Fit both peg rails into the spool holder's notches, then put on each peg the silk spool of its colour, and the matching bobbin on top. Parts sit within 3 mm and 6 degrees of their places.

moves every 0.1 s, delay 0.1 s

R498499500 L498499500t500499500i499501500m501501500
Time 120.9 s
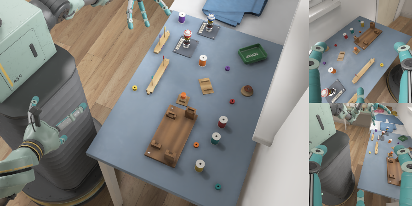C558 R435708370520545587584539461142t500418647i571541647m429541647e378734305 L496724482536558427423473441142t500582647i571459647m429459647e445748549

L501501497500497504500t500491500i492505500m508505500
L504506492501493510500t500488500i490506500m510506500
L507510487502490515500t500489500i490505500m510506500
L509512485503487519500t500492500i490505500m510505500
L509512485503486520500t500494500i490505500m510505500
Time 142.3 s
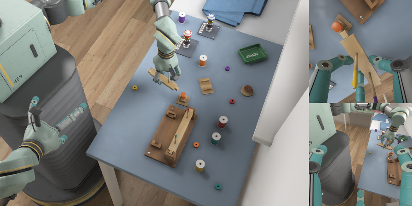C558 R435708370520545587584539461142t500418647i571541647m429541647e378734305 L512769449499600503434502425034t500527647i521488645m480487645e494705516

L500494466500526501500
L500494466500526501500
L500495465500526501500t500491497m499505500
L500495465500527501500
L500495465500527501500
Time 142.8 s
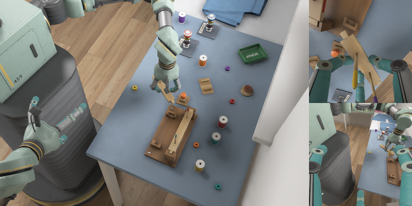C558 R435708370520545587584539461142t500418647i571541647m429541647e378734305 L513768436499600504412501452034t500527647i521488645m479487646e499703504

L500496465500527501500
L500497464500527501500
L500498463500526501500
L500499462500526501500
L500501462500526501500
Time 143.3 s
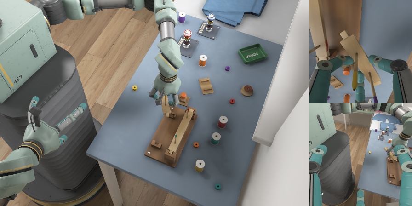C558 R435708370520545587584539461142t500418647i571541647m429541647e378734305 L513767420499600504401499490034t500527647i521488645m479488646e503701487

L500503462500527501500
L501507462500527501500
L500512461500527501500
L500519465500526501500
L500527472500524501500
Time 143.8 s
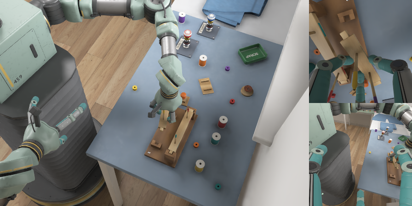C558 R434708370520545587584539461142t500418647i571541647m429541647e378734305 L514770407499600505402498522034t500527647i521488645m479488646e503700475

L500526482499519501500
L500518490
hold
L499502500
hold
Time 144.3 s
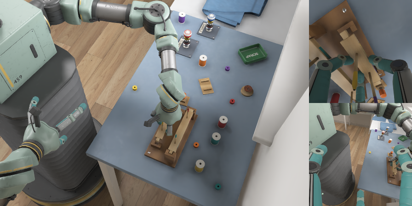C558 R434708370520545587584539461142t500418647i571541647m429541647e378734305 L514778400498600505409497541034t500527647i521488645m479488646e502705466

L499499501
hold
hold
hold
L499499502
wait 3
L499505502502501499500
L498510503503501498500
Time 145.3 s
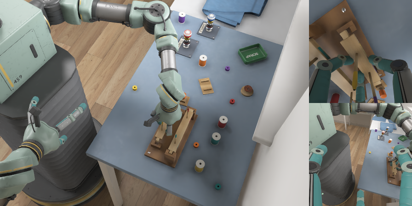C558 R434708370520545587584539461142t500418647i571541647m429541647e378734305 L514778401499600505409497541034t500527647i521488645m479488646e503705466

L498514503
L498513502
L498509500
L498505499i501504500m500505499
L498502499
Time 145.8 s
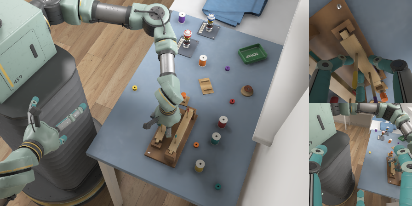C558 R434708370520545587584539461142t500418647i571541647m429541647e378734305 L514783401500600507409497541034t500527647i521488645m479488646e502707465

L498501499
L499502499
L499504500
L500505501497500501500
L500505503495500501500
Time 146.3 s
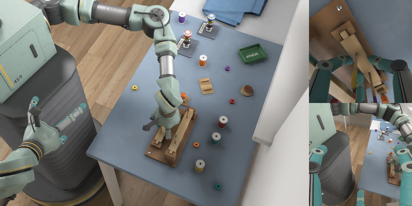C558 R434708370520545587584539461142t500418647i571541647m429541647e378734305 L513784401500600507409497541035t500527647i521488646m479488646e502708464

L500503503
L499501503497500501500
hold
hold
hold
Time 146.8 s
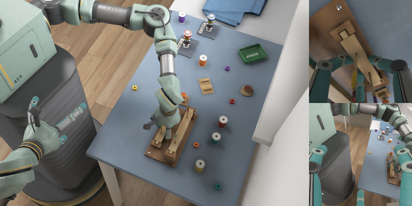C558 R434708370520545587584539461142t500418647i571541647m429541647e378734305 L513786401499600503409498541034t500527647i521488646m479488646e502710467

L500499501
Lt500494498i500504499m500504499
Lt500498499i500501500m500501500
L499498501t500501500i501500500m499500500
L499497501t500502500i502499500m498499500
L499495501t500503500i504498500m496498500
L499484501t500504500i505498500m495498500
L499472500500499500500t500509500i509495501m490495501
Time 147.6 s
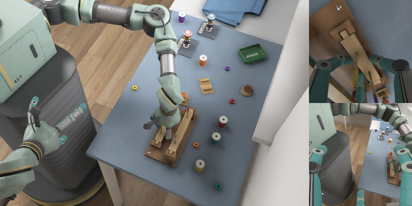C558 R435708370520545587584539461142t500418647i571541647m429541647e378734305 L513785401499600503409498541042t500531647i524486646m476486646e502709467

L499461500498493499500t500507500i508496501
L500455500497486498500
L500453499495480498500i503498500m497498500
L501454498494477498500i502499500m498499500e501486508
L503457496494475498500
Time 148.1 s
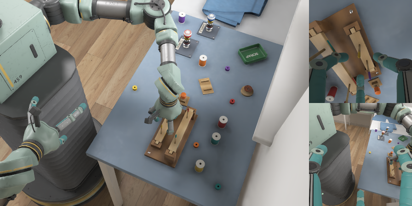C558 R434708370520545587584539461142t500418647i571541647m429541647e378734305 L514769400501600499403501525059t500538647i532481646m468481647e503701471

L504460494494474498500
L506462492493474498500
L507464491493474499500
L509466489493474499500
L510468487493474500500
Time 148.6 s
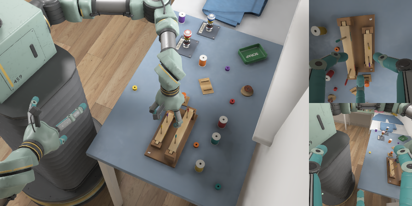C558 R434708370520545587584539461142t500418647i571541647m429541647e378734305 L516756397504600492400504495060t500538647i533481646m467481647e503698472

L512471485492474500500
L513473483492474500500
L514476482492475500500
L515478480492475501500
L516481479491475501500
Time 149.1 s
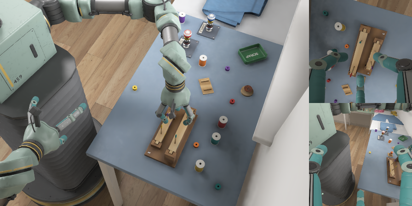C558 R434708370520545587584539461142t500418647i571541647m429541647e378734305 L521746391508598484408501461060t500538647i533481646m467481647e503694470

L517484478491475502500
L518486478491475502500
L518488477491475503500
L518489477491475503500
L518492476490475504500
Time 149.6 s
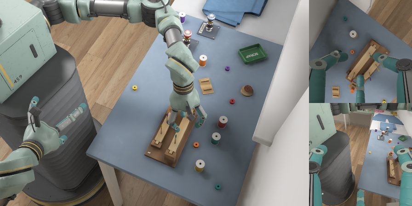C558 R434708370520545587584539461142t500418647i571541647m429541647e378734305 L528740382512596476426492433060t500538647i533481646m467481647e502694464

L519495476490475504500
L519500477490475504500
L518506478490476504500
L517512479490476505500
L515518481489476505500
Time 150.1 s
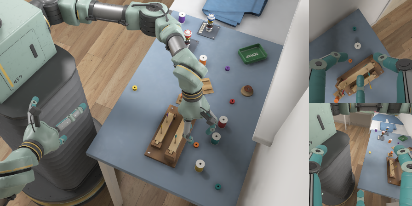C558 R434708370520545587584539461142t500418647i571541647m429541647e378734305 L536740372515594468452479415060t500538647i533481646m467481647e501697456

L513523484489476506500
L511527487489476506500
L509530490489477506500e497535493
L507532492489477507500e496536498
L505534494488477507500e497537500
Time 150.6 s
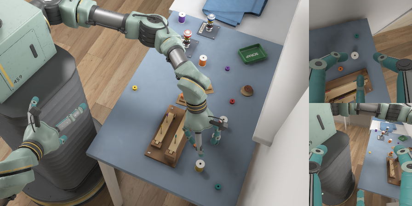C558 R434708370520545587584539461142t500418647i571541647m429541647e378734305 L541749366519590461483464408060t500538647i533481646m467481647e500706452

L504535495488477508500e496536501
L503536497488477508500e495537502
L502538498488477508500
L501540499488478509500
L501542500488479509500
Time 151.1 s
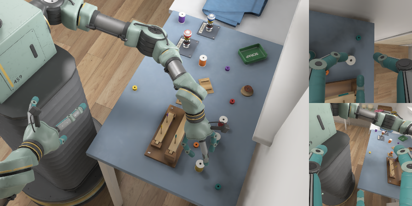C558 R434708370520545587584539461142t500418647i571541647m429541647e378734305 L543764364523586454515450415060t500538647i533481646m467481647e498720454

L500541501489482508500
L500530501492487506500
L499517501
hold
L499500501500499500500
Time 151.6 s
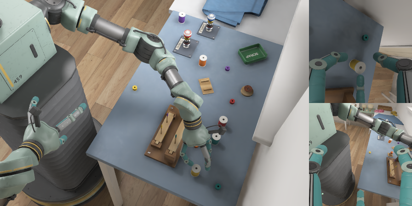C558 R434708370520545587584539461142t500418647i571541647m429541647e378734305 L544776363525582449536443426060t500538647i533481646m467481647e496732456

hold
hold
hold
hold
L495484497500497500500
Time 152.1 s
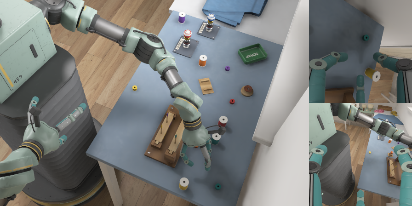C558 R434708370520545587584539461142t500418647i571541647m429541647e378734305 L544776363525582449536443426060t500538647i533481646m467481647e496732456

L490472492500494500500
L478472479500491500500
L468485467500488500500e495489472
L465507465499488500500e493494470
L471521470499489499500e492498473
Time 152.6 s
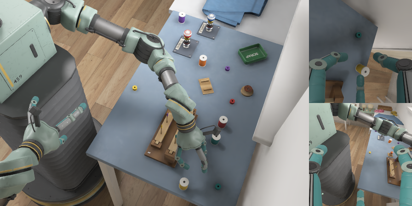C558 R434708370520545587584539461142t500418647i571541647m429541647e378734305 L536770355531582452544443430060t500538647i533481646m467481647e495728450

L481522482
hold
hold
hold
hold
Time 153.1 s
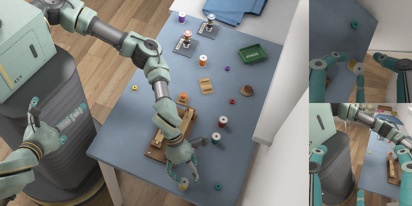C558 R434708370520545587584539461142t500418647i571541647m429541647e378734305 L532776351534582454548442434060t500538647i533481646m467481647e494729447

hold
L496488497500499501500
L493481493
L490488490
L489505490e495499486
L491513493
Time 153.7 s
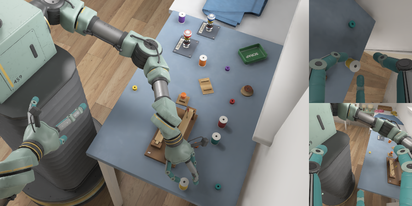C558 R434708370520545587584539461142t500418647i571541647m429541647e378734305 L531773349534582454549443434060t500538647i533481646m467481647e494727445

hold
hold
L499500501
hold
hold
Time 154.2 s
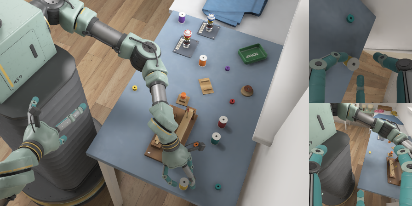C558 R434708370520545587584539461142t500418647i571541647m429541647e378734305 L529776347534582454549443434060t500538647i533481646m467481647e493727443

L499514501t500491500i493504500m507504500
L499527502500501500500t500488500i490506500m510506500
L498532502t500488500i490506500m510506500
L499525502t500487500i490506500m510506500
L499514501t500498499i498501499m502501499
Lt500496498i494503498m506503498
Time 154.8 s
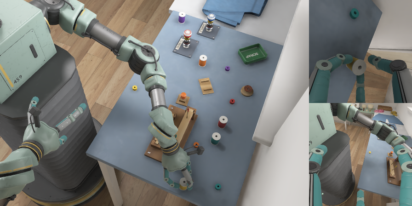C558 R434708370520545587584539461142t500418647i571541647m429541647e378734305 L528785347533582454548443434035t500524647i523487647m477487647e491732443

Lt500494497i491504496m509504496
L499498502t500492497i490505496m510505496
L499489502500499500500
L499477502500498501500t500495498i490504496
L499458503501495502500m510503496
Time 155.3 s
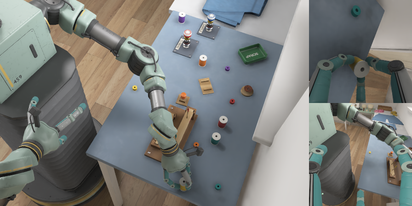C558 R434708370520545587584539461142t500418647i571541647m429541647e378734305 L528786347533582454548443434028t500520645i521490646m480490645e491733443

L497441507502492503500i489504496
L493431514503489504500t500497499e514449502
L490428523503487505500i489503496e515446508
L486433535504486505500e516446518
L482441545504485505500e514456525
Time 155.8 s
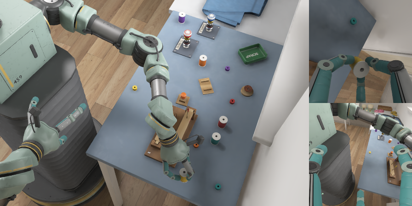C558 R434708370520544587584539461142t500418647i571541647m429541647e378734305 L527764351535585460559447439028t500520645i521490646m480489645e497715445

L478453555504484505500e514462534
L475464562504484505500e513469539
L473475568504484504500m510502497e512478543
L472484570504484504500e509483544
L472496570504484503500i489502496e507491543
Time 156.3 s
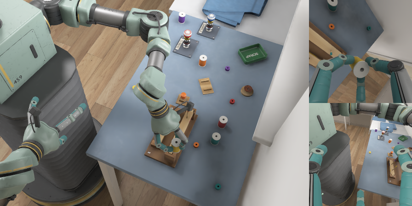C558 R434709370520544587584539461142t500418647i571541647m429541647e378734305 L519748370537588470572453449028t500520645i521489646m480489645e501704457

L473509567504485503500
L478526554504487503500m511503496
L485534537503490502500i489503496
L491530520m511502496e500515508
L496519509e500509503
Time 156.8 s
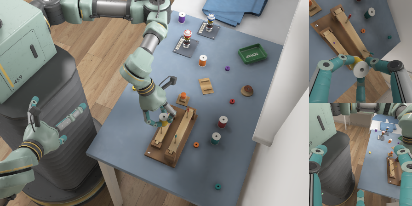C558 R434708370520545587584539461142t500418647i571541647m429541647e378734305 L510752393538590481582457461028t500520645i521489646m480489646e503703472

Li488502496e500503501
hold
Lt500498499
Li488503495
hold
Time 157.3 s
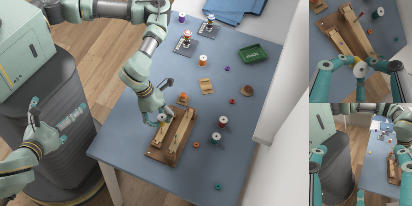C558 R434708370520545587584539461142t500418647i571541647m429541647e378734305 L509757395538591483583458463028t500520645i521489646m480489646e503705473

L499501500498500501500
L499505500496500501500
L499508500m512502495
L499510501
L499511501
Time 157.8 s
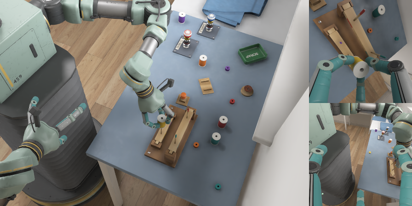C558 R434708370520545587584539461142t500418647i571541647m429541647e378734305 L509759395537591481583458464028t500520645i521489646m480489646e503707474

L499512501i488502496m511502496
L499517501t500499500
L499521500
L499525500i487502495
L499528500t500498499e499514500
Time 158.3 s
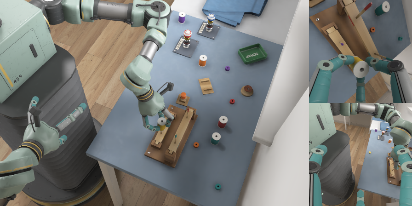C558 R434708370520545587584539461142t500418647i571541647m429541647e378734305 L509767395537591480583458464028t500520645i521489646m480489645e503713475

L499528501e499510499
L499527501i488502495e499509499
L499521500i488502496m512502496
L499516500
L499509500t500499500
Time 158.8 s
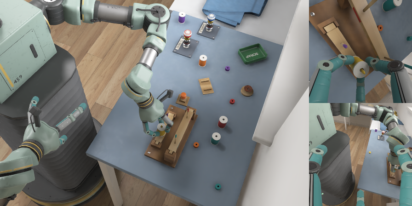C558 R435708370520545587584539461142t500418647i571541647m429541647e378734305 L509776395537591480583458464028t500520645i521489646m480488646e502716475

hold
hold
hold
hold
Li491502497m509502497
L499498500t500499500i497500499m503501499
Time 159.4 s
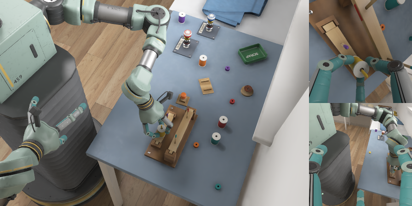C558 R434708370520545587584539461142t500418647i571541647m429541647e378734305 L509778395537591480583458464029t500520645i521489646m480488646e502717475

L499497500t500501500i501500500m499500500
L499494501t500502500i502499500m498499500
L499485501t500504500i502498500m497498500
L499473502500499500500t500505500i503497500m496498500
L500456505500497501500t500514500i510493500m489494500
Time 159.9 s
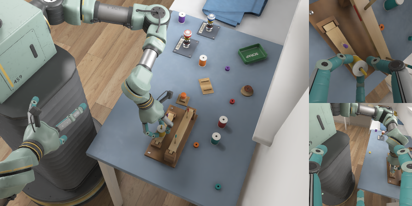C558 R434708370520545587584539461142t500418647i571541647m429541647e378734305 L509776395537591480583458464034t500523646i524488646m478487646e502716475

L502443512500494501500t500513501i508494501
L504440526501492501500t500510501m493496501
L506445541502490501500t500505501m497498501
L508457555502489501500i501499500
L510469565502488500500
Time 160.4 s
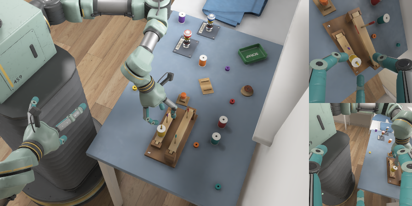C558 R434708370520544587584539461142t500418647i571541647m429541647e378734305 L510756402538591484586459471058t500537647i532481647m468481647e503704479

L511481571502488500500
L511489573502488500500
L511495574502487500500
L511499573502486500500
L511502574502486499500
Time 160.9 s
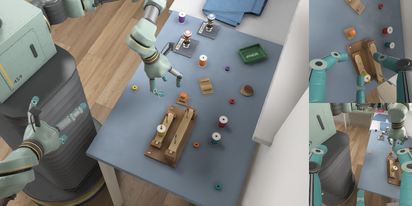C558 R435708370520545587584539461142t500418647i571541647m429541647e378734305 L515750429540591492590460485059t500538647i533481647m468481647e500699501

L510504573502486499500
L510504574502486499500
L510504573502486499500
L511504573502486498500
L511505573502485498500
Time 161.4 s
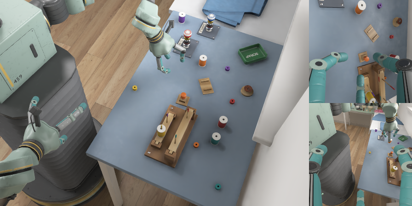C558 R435708370520545587584539461142t500418647i571541647m429541647e378734305 L520752461541591503591459502059t500538647i533481647m468481647e487701529

L511505573502485497500
L511504574502485497500
L511504574502486497500
L510504574501486497500
L511504573501486496500
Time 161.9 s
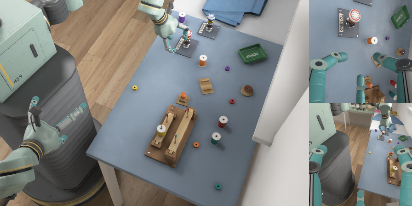C558 R435708370520545587584539461142t500418647i571541647m429541647e378734305 L525754489543589513588455519059t500538647i533481647m468481647e472703546

L511504573501486496500
L511504573502486496500
Re500500500 L510505573502487495500e464504523
L510506573502487495500
L510509572501488495500
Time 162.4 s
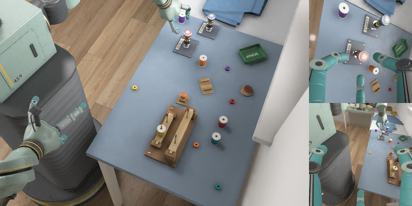C558 R435708370520545587584539461142t500418647i571541647m429541647e378734305 L529756515544587521581451532059t500538647i533481647m468481647e459703555

L510513572501488495500
L510518570501488495500
L509525567501489495500e480506508
L508533562501489495500e487508505
L506540549501491496500e494509502
